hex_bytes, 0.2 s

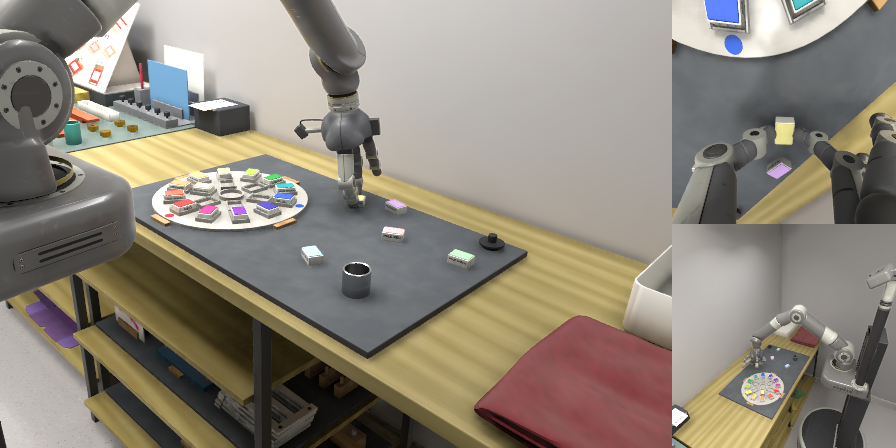R 57 451 1154, 17 99 2, 20 -6 98, 21, tips 0 -23 175, 30 113 166, 0 22 177, -30 112 168. Base. Camera 492, 2 41 91, 100 -4 0

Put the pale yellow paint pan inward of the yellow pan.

80880C73D8087FE82AF5F8008008008007C18218008008008007D181F800800800
